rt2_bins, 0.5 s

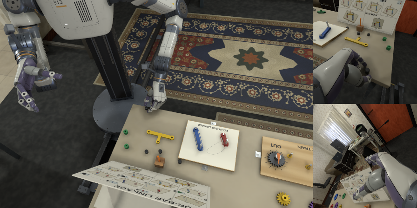R 553 -35 431, 55 81 -21, 82 -57 -7, 96, tips 15 -12 123, 21 106 124, 4 106 125, -13 107 122, -28 104 102. L 372 231 14, 20 -62 -76, -95 -30 0, 16, tips 15 -25 124, 16 -69 125, 7 -44 74, -10 -40 66, -21 -39 60. Base. Camera 1022 315 949, -58 -3 -82, 9 99 -10

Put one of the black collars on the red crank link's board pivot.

0 128 128 128 128 128 128 0 128 128 128 128 128 128 128 128 128 128 128 128 128 128 128 128 128 128 128 128 128 243 128 121 128 128 134 128 128 128 128 128 128 128 128 128 128 128 128 128
